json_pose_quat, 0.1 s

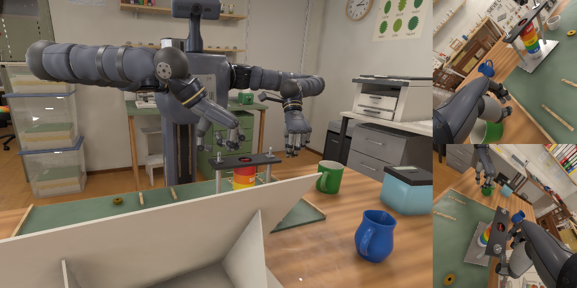R 529 -193 212, -1 1 -100, 47 88 0, 19, tips 17 23 107, 17 70 108, 6 44 74, -10 40 66, -22 39 59. L 473 127 140, 0 0 -100, -86 52 0, 11, tips 15 -34 124, 24 -60 126, 6 -60 126, -10 -40 66, -21 -39 59. Base. Camera 977 -500 411, -79 53 -31, 55 84 2
{"right": {"position": [0.529, -0.193, 0.212], "rotation": [0.007, -0.244, -0.970, -0.003], "gripper": 0.019, "thumb": [0.017, 0.023, 0.107], "index": [0.017, 0.070, 0.108], "middle": [0.006, 0.044, 0.074], "ring": [-0.010, 0.040, 0.066], "little": [-0.022, 0.039, 0.059]}, "left": {"position": [0.473, 0.127, 0.140], "rotation": [0.000, -0.492, 0.871, -0.002], "gripper": 0.011, "thumb": [0.015, -0.034, 0.124], "index": [0.024, -0.060, 0.126], "middle": [0.006, -0.060, 0.126], "ring": [-0.010, -0.040, 0.066], "little": [-0.021, -0.039, 0.059]}, "base": [0.000, 0.000, 0.000]}

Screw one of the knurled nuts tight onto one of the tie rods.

{"right": {"position": [0.530, -0.193, 0.212], "gripper": 0.033, "thumb": [0.018, 0.012, 0.120], "index": [0.018, 0.085, 0.123], "middle": [0.005, 0.046, 0.095], "little": [-0.021, 0.039, 0.059]}}
